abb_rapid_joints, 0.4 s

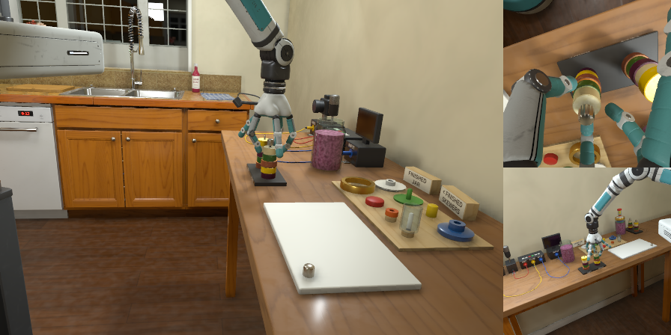R joints -52 62 72 0 46 12, 460 513 100, 0 0 -100, 77 64 0, 50, tips 0 -33 147, 112 -36 130, 19 27 147, -19 26 147, -110 -36 132. Torso joints 888. Camera 624 -451 341, -21 93 -30, 97 23 5
MoveAbsJ [-51.9,62.1,71.9,0.2,46.0,11.8], vmax, fine, tool0;
g_MoveTo 50.0;
Set_thumb [0.0,-33.5,146.8];
Set_index [111.9,-36.5,129.5];
Set_middle [19.3,26.6,146.6];
Set_ring [-19.2,26.4,146.8];
Set_little [-110.3,-35.7,131.6];
Set_torso [888.3];

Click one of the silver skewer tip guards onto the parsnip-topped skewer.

MoveAbsJ [-51.9,68.8,68.2,0.2,43.0,11.7], vmax, fine, tool0;
g_MoveTo 55.6;
Set_thumb [0.0,-35.8,146.8];
Set_index [111.7,-36.5,129.8];
Set_middle [21.1,29.2,146.6];
Set_ring [-21.0,28.9,146.8];
Set_little [-113.9,-36.9,128.0];
